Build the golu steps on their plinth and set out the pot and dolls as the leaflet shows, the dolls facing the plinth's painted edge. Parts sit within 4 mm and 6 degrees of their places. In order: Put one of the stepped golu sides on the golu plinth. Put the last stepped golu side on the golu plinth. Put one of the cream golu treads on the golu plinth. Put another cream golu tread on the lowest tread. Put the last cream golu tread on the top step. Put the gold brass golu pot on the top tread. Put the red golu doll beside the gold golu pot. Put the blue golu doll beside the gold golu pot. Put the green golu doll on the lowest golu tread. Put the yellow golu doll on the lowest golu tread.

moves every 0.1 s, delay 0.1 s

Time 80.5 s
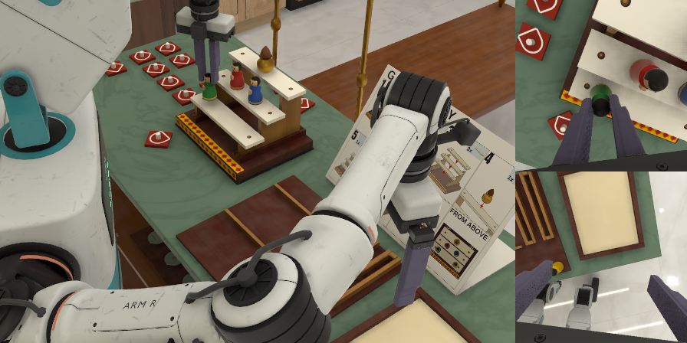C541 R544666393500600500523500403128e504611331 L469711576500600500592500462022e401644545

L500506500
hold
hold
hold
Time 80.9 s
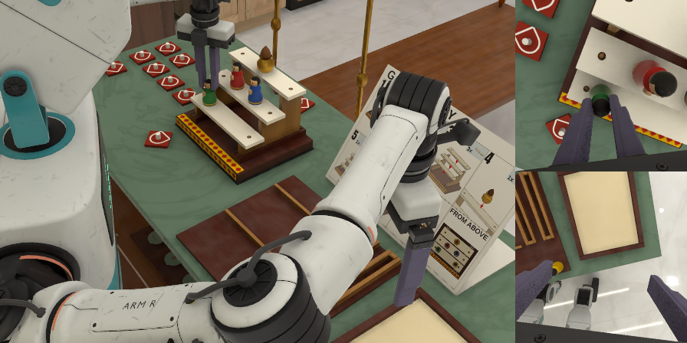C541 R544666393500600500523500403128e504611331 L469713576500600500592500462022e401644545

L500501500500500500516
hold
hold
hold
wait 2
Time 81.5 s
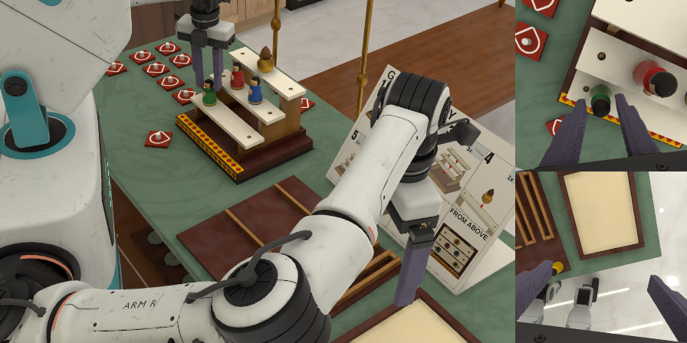C541 R544666393500600500523500403128e504611331 L469713576500600500592500462038e401644545

L500500500
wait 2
L501484495500501500500
L503470486500503500500
L509475466500507500500
L514490447500511500500
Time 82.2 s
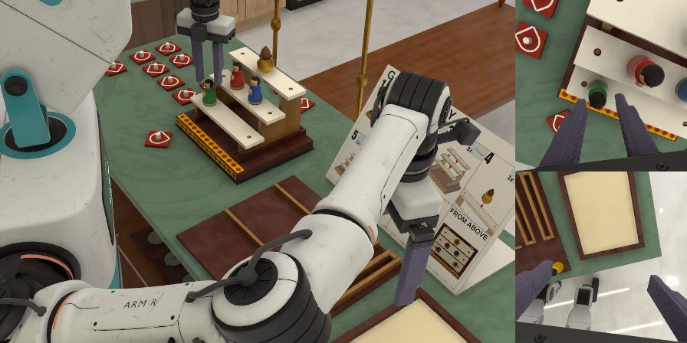C541 R544666393500600500523500403128e504611331 L470706571501600500591499459038e400643545

L516500437500514501500
L516505435500514501500
L516507435499514500500
L516508435499514500500e519491500
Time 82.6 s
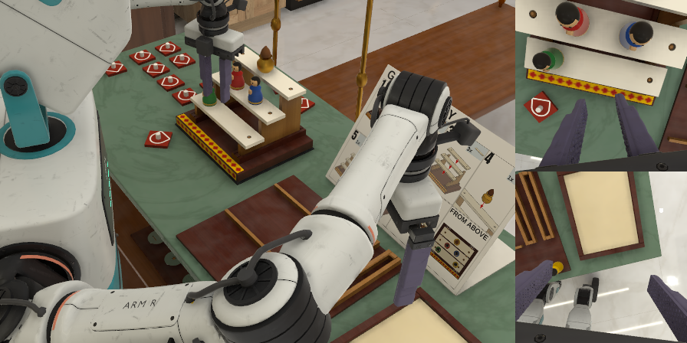C541 R544666393500600500523500403128e504611331 L478706541500600501580501439038e403642545

L516509435499514500500e525488500
L516509435499514500500e533488498
L516509434498515500500e537486496
L516509435499515500500
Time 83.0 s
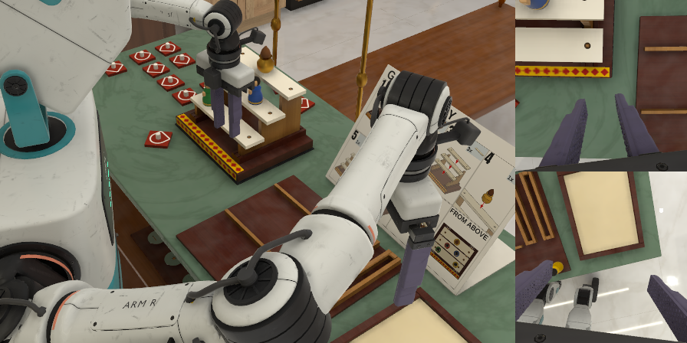C541 R544667393500600500523500403128e504611331 L485710513500600501565501424038e417637544

L516508435499514500500
L516509434499514500500
L516509435499514500500
L516509435498514500500e554492472
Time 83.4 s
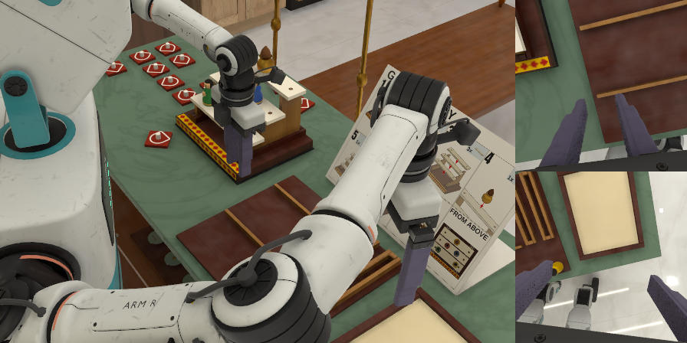C541 R544666393500600500523500403128e504611331 L492713489500600501550501413038e441632537

L516509435498514500500
L517508435499514499500
L516508434499514499500
L516508435499514499500e545502451
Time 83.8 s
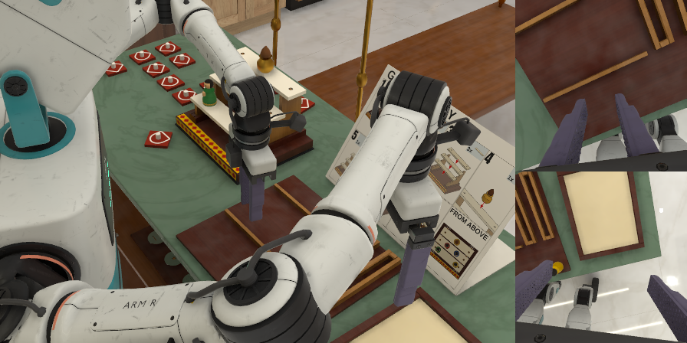C541 R544666393500600500523500403128e504611331 L500717458500600501528501404038e464631521

L517509435499514499500e540503448
L516509436499514500500
L515508441499513500500
L513506449499511499500
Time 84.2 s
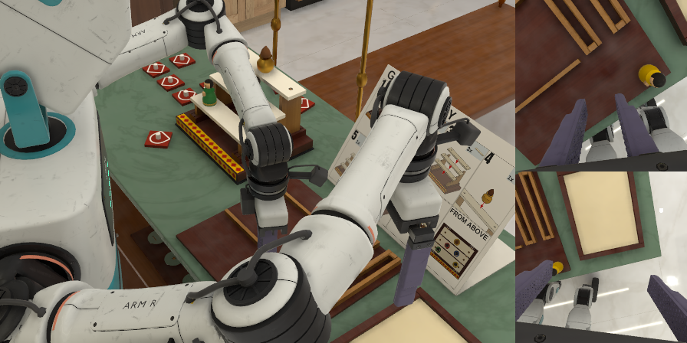C541 R544667393500600500523500403128e504611331 L507720431499600501508501400038e479634498

L510505462499508499500
L507503473499506499500
L504502486
hold
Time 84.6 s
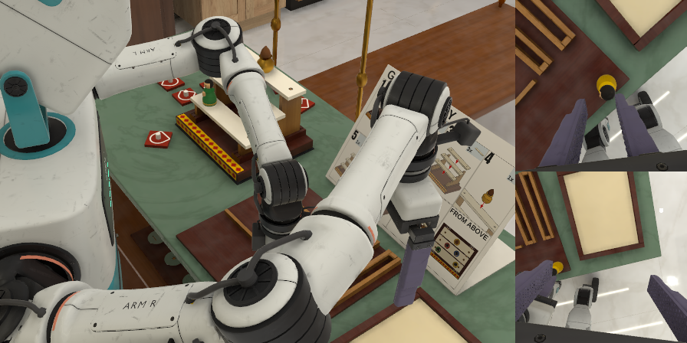C541 R544666393500600500523500403128e504611331 L509722419500600501499501400038e483636487

L501500500
hold
L500502500
L501511500
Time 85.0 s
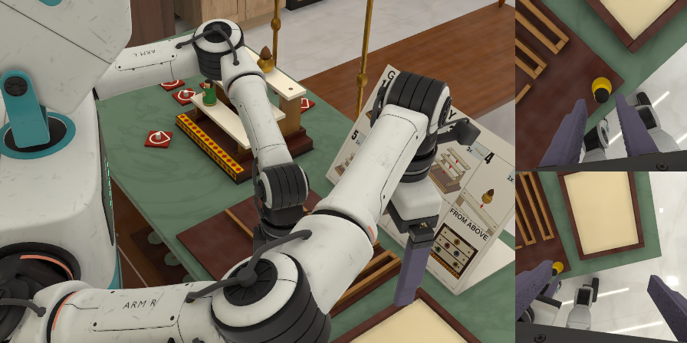C541 R544666393500600500523500403128e504611331 L510722419500600500499500400038e483636487

L501521500
L501524500
L500521499
L500512500
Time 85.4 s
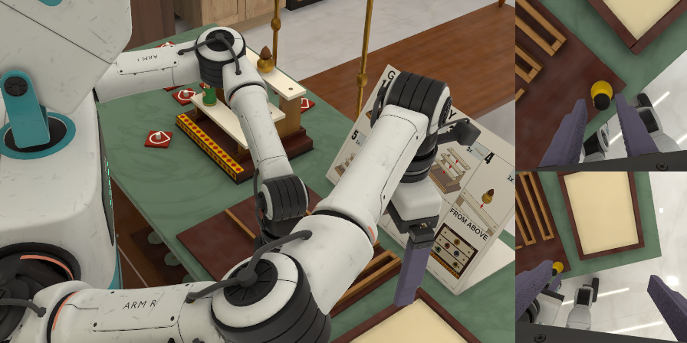C541 R544666393500600500523500403128e504611331 L510730419500600500499500400038e484642486

hold
hold
L500500500500500500462
hold
hold
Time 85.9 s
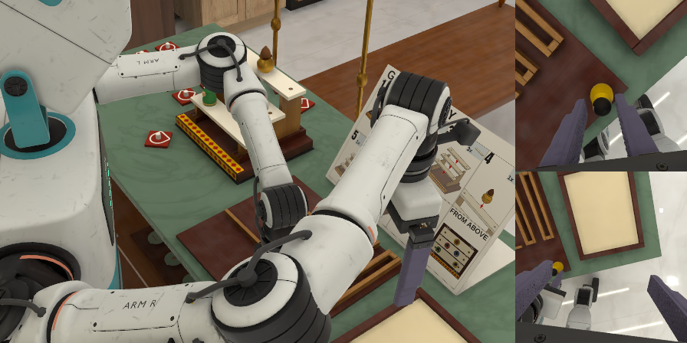C541 R544666393500600500523500403128e504611331 L510732419500600500499500400038e484642486

hold
hold
hold
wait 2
L499484504500499500500
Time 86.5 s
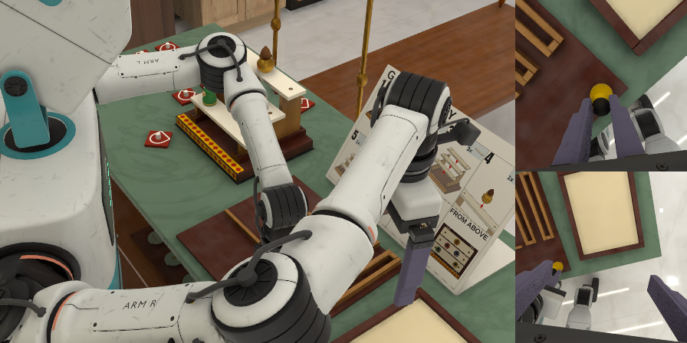C541 R544667393500600500523500403128e504611331 L510732419500600500499500400022e484642486

L498470512500496500500
L496469531500491500500e488477532
L493477550500485501500e481479545
L492484560500482501500
